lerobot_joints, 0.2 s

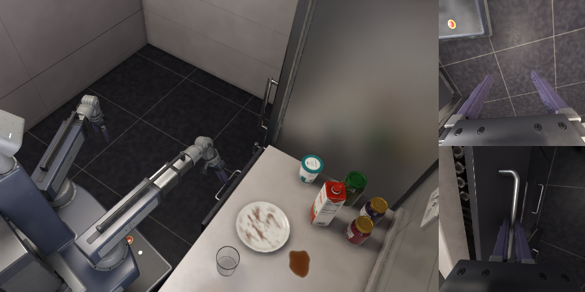R joints -4 86 59 -33 -87 -4, 614 -258 75, 9 -54 -83, -14 82 -55, 10. L joints 34 2 16 0 -90 -34, 396 404 36, 0 0 -100, 0 100 0, 80. Torso joints 437. Camera -44 -745 1422, 47 39 -79, 68 -73 5
{"right_j1.pos": -4.4, "right_j2.pos": 86.0, "right_j3.pos": 58.7, "right_j4.pos": -33.3, "right_j5.pos": -87.3, "right_j6.pos": -4.2, "right_grip.pos": 12, "left_j1.pos": 34.1, "left_j2.pos": 2.2, "left_j3.pos": 15.5, "left_j4.pos": -0.1, "left_j5.pos": -90.0, "left_j6.pos": -34.0, "left_grip.pos": 100, "t1.pos": 437.3}

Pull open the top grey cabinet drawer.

{"right_j1.pos": -8.9, "right_j2.pos": 85.0, "right_j3.pos": 58.0, "right_j4.pos": -33.4, "right_j5.pos": -89.7, "right_j6.pos": -0.4, "right_grip.pos": 0, "left_j1.pos": 34.1, "left_j2.pos": 2.3, "left_j3.pos": 15.6, "left_j4.pos": 0.0, "left_j5.pos": -90.0, "left_j6.pos": -34.1, "left_grip.pos": 100, "t1.pos": 437.1}
